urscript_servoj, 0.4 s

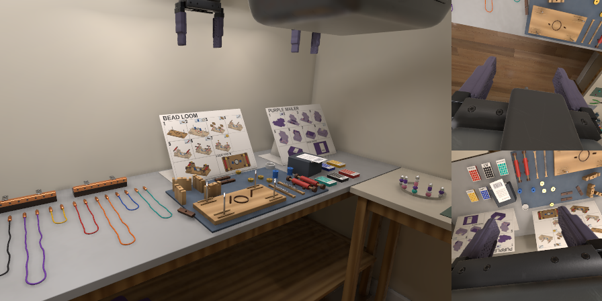R joints -25 130 20 105 -69 31 127, 446 -435 525, 0 0 -100, 0 100 0, 94. L joints 150 4 -134 118 -31 38 -160, 389 35 520, 0 0 -100, 0 -100 0, 94. Torso joints 776. Base. Camera -287 429 457, 78 -56 -28, -57 -82 2
servoj([-0.4379, 2.2714, 0.3516, 1.8333, -1.2028, 0.5492, 2.2178]) # right
rq_move(0) # right
servoj([2.6158, 0.0725, -2.3450, 2.0551, -0.5401, 0.6691, -2.7936]) # left
rq_move(0) # left
set_torso([0.776])
set_base([0.000, 0.000, 0.0000])

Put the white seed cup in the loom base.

servoj([-0.4388, 2.2727, 0.3522, 1.8320, -1.2032, 0.5509, 2.2175]) # right
servoj([2.6161, 0.0732, -2.3455, 2.0545, -0.5401, 0.6710, -2.7946]) # left
set_base([0.096, 0.007, 0.0000])
